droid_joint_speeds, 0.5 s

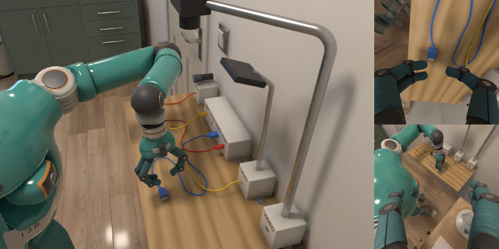R joints 54 107 29 117 -26 79 -103, 271 -177 395, 17 75 -64, 98 -21 1, 126, tips 0 -75 146, 12 74 147, -12 74 147. L joints 92 74 -54 133 92 -93 -53, 396 183 66, 14 -2 -99, 69 72 8, 32, tips 0 25 130, 12 -24 130, -12 -24 130. Torso joints 419. Base. Camera 644 -344 680, -27 75 -60, 95 33 -1

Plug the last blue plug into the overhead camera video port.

[0.00, 0.00, 0.00, 0.00, 0.00, 0.00, 0.00, 0.00, 0.000, 0.000, 0.000, 0.000, 0.000, 0.000, 0.000, 0.000, 0.000, -0.05, -0.09, -0.07, -0.07, 0.07, -0.05, -0.28, 0.75, 0.000, 0.000, 0.000, 0.000, 0.000, 0.000, 0.000, 0.000, 0.000, 0.000, 0.000, 0.000, 0.000]
